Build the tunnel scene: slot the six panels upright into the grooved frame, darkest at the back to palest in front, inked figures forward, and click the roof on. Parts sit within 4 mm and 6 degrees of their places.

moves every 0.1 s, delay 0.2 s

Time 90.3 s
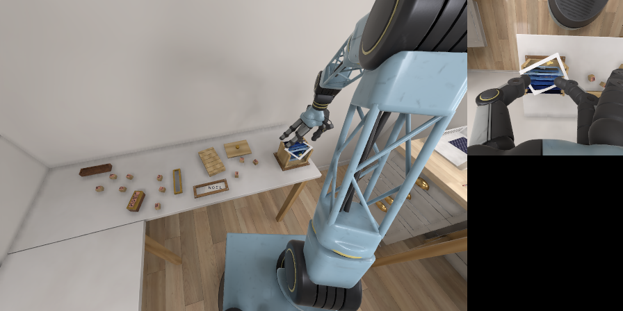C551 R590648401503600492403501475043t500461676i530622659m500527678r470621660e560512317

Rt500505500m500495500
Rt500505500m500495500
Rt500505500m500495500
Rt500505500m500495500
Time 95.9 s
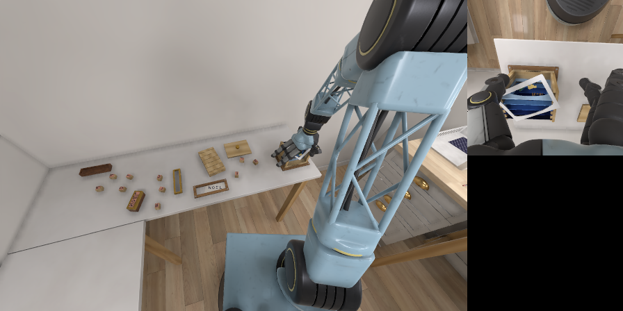C550 R583670391501600499404501474140t500417676i530622660m500581679r470625657e561513319

R500500502
R499500504
R498501505
R498500505
R499500504
R499499504
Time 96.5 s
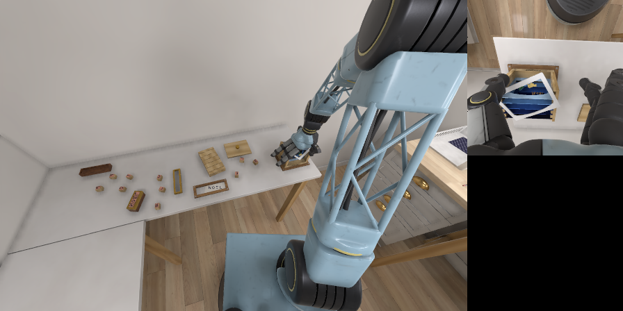C551 R582671392501600499404501474140t500417676i530622660m500581679r470625657e561514320

R499500504
R499500504
R499500504
R499500505
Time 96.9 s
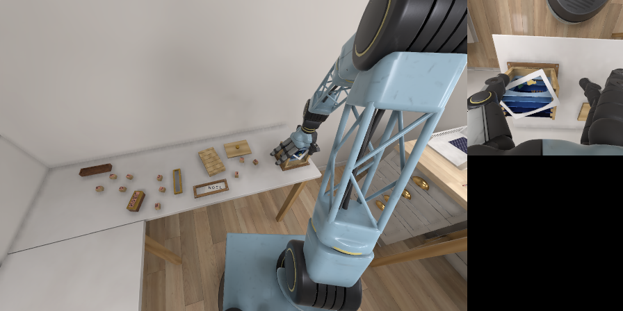C550 R582670394501600499404501474140t500417676i530622660m500581679r470625657e561514321

R498500505
R498500506
R499500506
R499500506
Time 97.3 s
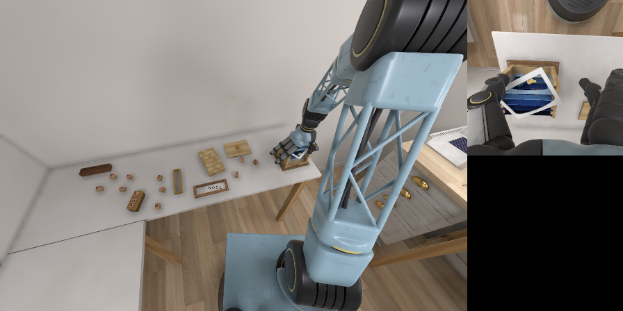C551 R581671396501600499404501474140t500417676i530622660m500581679r470625657e560515322

R499500505
R498500505
R498500504
R499500504
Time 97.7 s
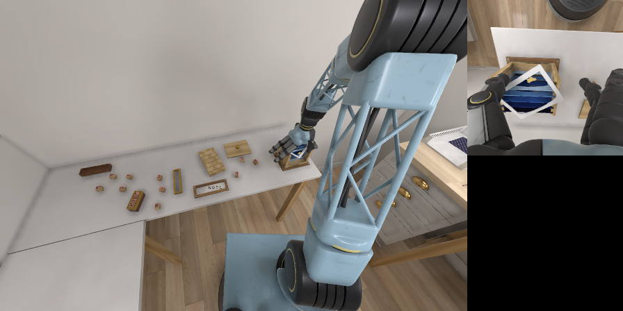C551 R581671398501600499404501474140t500417676i530622660m500581679r470625657e560515324

hold
R500499501
hold
hold
